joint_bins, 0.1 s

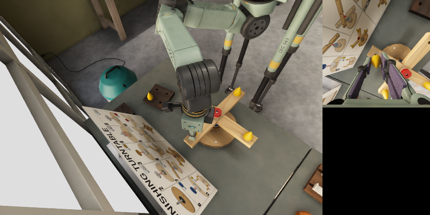R joints 30 112 -83 87 -69 98 118, 738 148 156, 0 -2 -100, -85 -52 1, 24. Torso joints 567. Base. Camera 914 292 661, -27 -47 -84, -73 67 -14

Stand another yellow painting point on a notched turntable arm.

128 128 128 128 128 128 128 35 128 128 128 128
